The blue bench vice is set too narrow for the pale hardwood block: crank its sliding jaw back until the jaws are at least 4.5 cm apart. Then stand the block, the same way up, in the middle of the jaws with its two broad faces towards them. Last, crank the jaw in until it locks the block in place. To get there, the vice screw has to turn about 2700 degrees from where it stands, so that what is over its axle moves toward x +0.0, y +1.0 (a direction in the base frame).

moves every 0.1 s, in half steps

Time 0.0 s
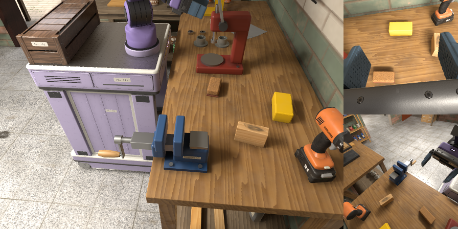C544 R527575454591535479482487402094e458492543

R498498501
R493502499496498502500
R484510494489496505500
R472524486476494511500
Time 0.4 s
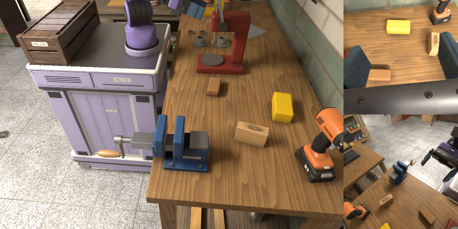C544 R525577453591536478484481403094e458492542

R459536477464490518500
R450544472458486523500
R445548470454484525500
R442550469454482525500
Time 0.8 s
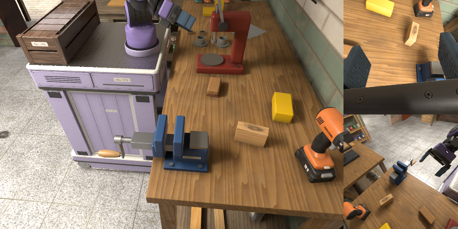C544 R515587446586544475500449414094e459493535

R440548468454482525500
R441548470455480527500
R439548470455478527500
R441548470456478528500
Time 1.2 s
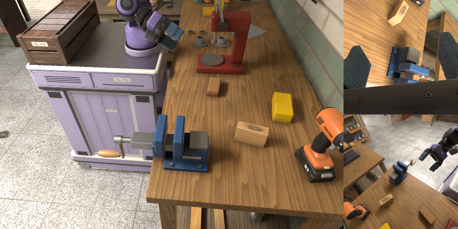C544 R502598439581551472524426437094e460494525

R438546469456478528500
R439544470456476528500
R438546469458476528500
R439546470458474529500
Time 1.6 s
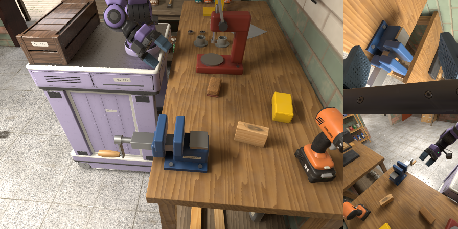C544 R489608432575557468549418470094e460497514

R439546470461474530500
R439546470461474530500
R439546470461472530500e486520449
R439546470464470531500
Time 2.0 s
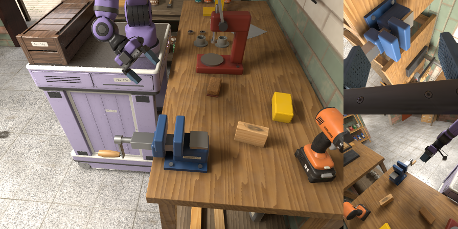C544 R475619425569564465570429506094e458501503

R439546470464470531500
R439546470464470531500
R439546470465470531500
R441546471466468532500
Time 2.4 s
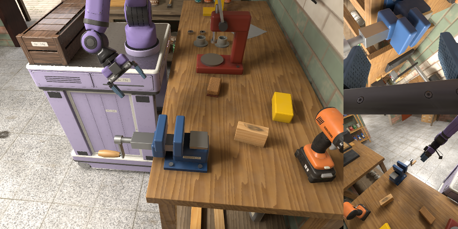C544 R462630418561570463578452540094e455507491

R441548470467468534500
R442548469469466533500
R442550469469466533500
R443550471471466533500
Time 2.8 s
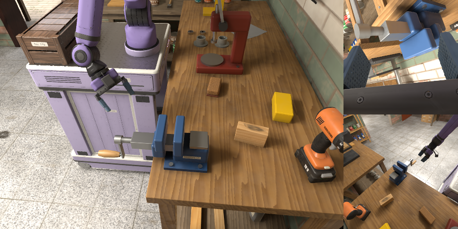C544 R450641411553575460572485567094e452514480

R444550468472466535500
R446550467473464534500
R449550468475464533500
R450554467476464535500
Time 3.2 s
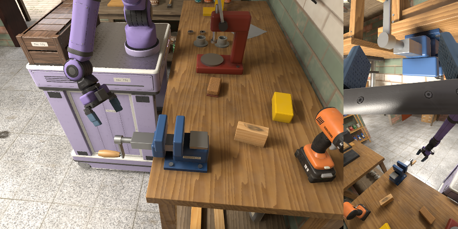C544 R439653403545579459551516585094e449523470

R450556465477462537500
R462552478484470527500e451534474
R482536493493484514500e403514504
R490512498497492508500e380500529
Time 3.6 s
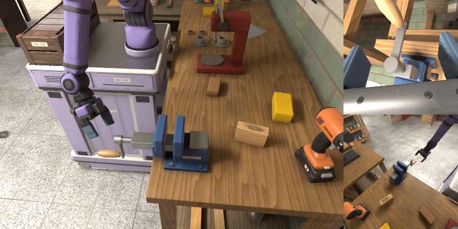C544 R432663399539582459530531590094e437530464

R490496493494494507500e382500539
R490498493494494507500e402508530
R491504495496492506500e422516521
R492506492496492506500e431520517
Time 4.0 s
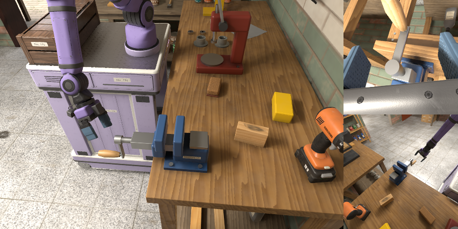C544 R431664397537583458523535591094e416531471

R490504491494494507500e445518514
R491506495493494505500e464516507
R494508496495494504500e473514503
R491510495496492506500e474518501
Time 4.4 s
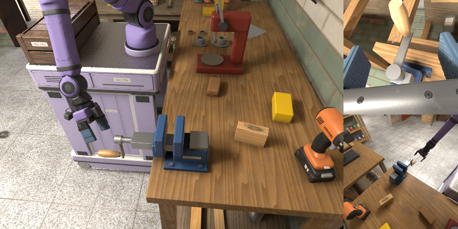C544 R429666395535583457517540590094e406535473

R488514492495490509500e468522501
R489512490495490509500e470522500
R493506494496494506500e483512501
hold
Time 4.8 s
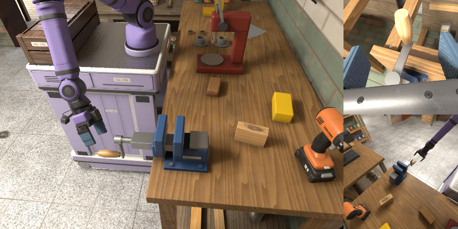C544 R427668393533584456510543590094e401539473

hold
hold
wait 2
R498496505
hold
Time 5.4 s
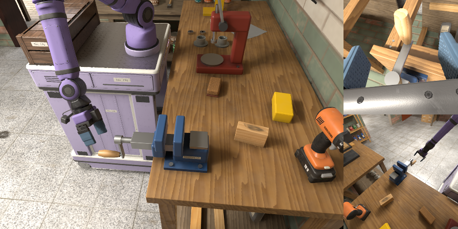C544 R427668394533584456510543590094e401539473

hold
hold
R501506497505500498500
R506514493510498493491e540506467
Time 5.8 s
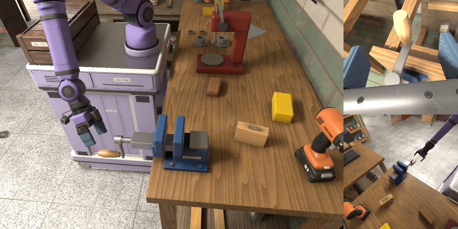C544 R428669393535584459510540591094e403538472

R511524486517496490500e551518453
R512534482525496487485e554532443
R517542479526494489500
R519548483522496490490
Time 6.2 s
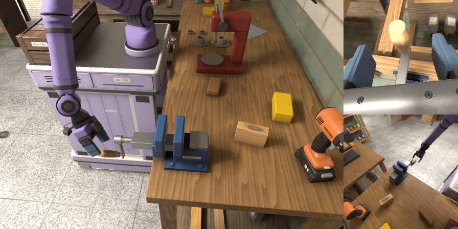C544 R431677389543587475509523597068e414545460

R524550485513498494500
R523548488505500498500
R518534492
R511520495500500500460
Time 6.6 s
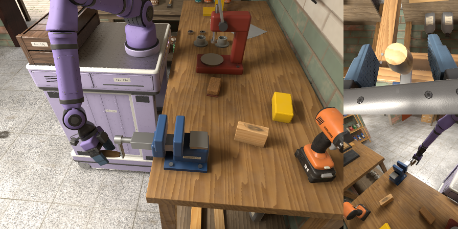C544 R435687387545587479510518598057e417554453

R504508498500500500460
R501502502500500500460
R499498503498500501471
hold
hold
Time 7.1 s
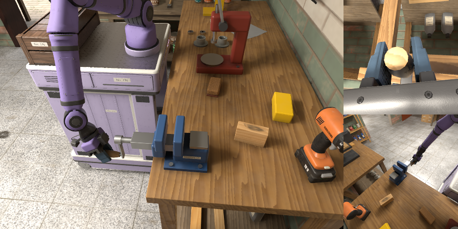C544 R436688386545587479509518598029e417555452

R496490460499500498506
R490478419
R488442394
R489408396
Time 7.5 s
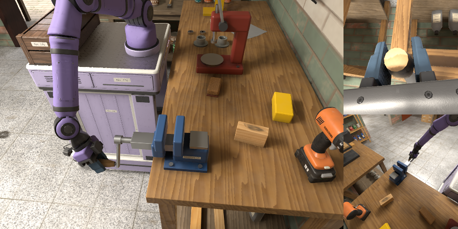C544 R434681370546586479509519598030e421558449

R491374425
R495358465e539436524
R500360515
R503368556
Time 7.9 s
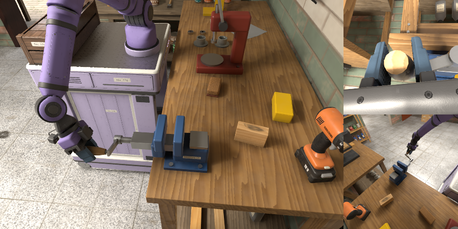C544 R433654367545587479510519598030e429545454

R507398600
R510436631
R511490653
R510538651
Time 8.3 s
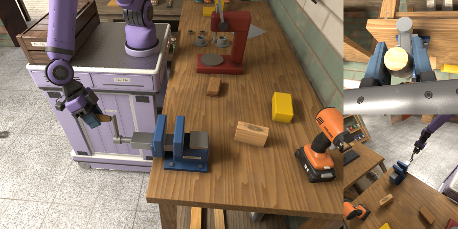C544 R436644394545586477510520597030e429524472

R507582630504500500500
R506610598e454530485
R501632552e443568451
R497634508e430598437
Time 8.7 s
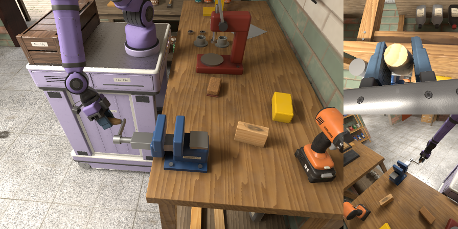C544 R437668408545586478510520598030e419530471

R491622460e443610431
R487606422
R486570384
R484530360
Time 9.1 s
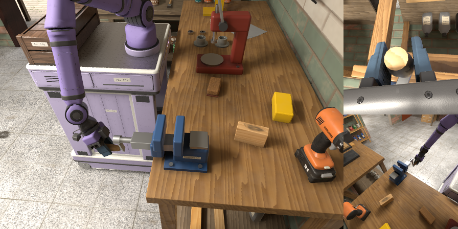C544 R435688389546586479510519598030e413552456

R483476354
R485428367
R488390398500500500500
R490366434e543456509
